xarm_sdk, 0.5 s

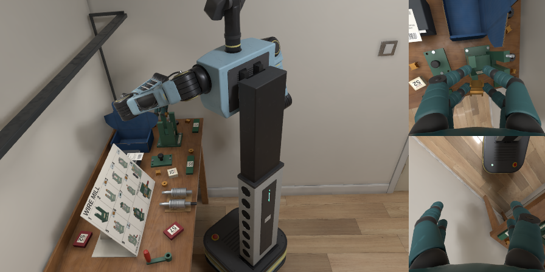R 291 -290 990, 0 0 -100, 0 100 0, 112, tips 19 -66 131, 19 66 131, -19 66 131, -19 -66 131. L 483 133 1037, 26 -3 -97, 60 -78 18, 17, tips 19 17 131, 19 -17 131, -19 -18 131, -19 18 131. Base. Camera -777 830 1897, 64 -49 -59, -66 -75 -8
right.set_servo_cartesian([291.4, -289.6, 990.1, 180.0, -0.1, 180.0])
right.set_gripper_position(850)
right.move_thumb(18.6, -65.8, 131.2)
right.move_index(18.6, 65.7, 131.2)
right.move_middle(-18.6, 65.7, 131.2)
right.move_ring(-18.6, -65.7, 131.2)
left.set_servo_cartesian([483.2, 132.6, 1036.8, 169.3, -10.6, 39.8])
left.set_gripper_position(132)
left.move_thumb(18.6, 16.9, 130.8)
left.move_index(18.6, -16.6, 131.0)
left.move_middle(-18.6, -18.4, 131.0)
left.move_ring(-18.6, 18.2, 131.2)
base.move(0.0, 0.0, 0.0)

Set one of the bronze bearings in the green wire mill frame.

right.set_servo_cartesian([291.3, -290.0, 989.9, 180.0, -0.1, 180.0])
left.set_servo_cartesian([492.4, 146.1, 1005.6, 167.0, -10.1, 47.5])
left.move_thumb(18.6, 17.2, 130.6)
left.move_index(18.6, -16.5, 131.0)
left.move_middle(-18.6, -7.9, 128.0)
left.move_ring(-18.6, 7.1, 128.2)
base.move(0.0, -0.1, 0.0)
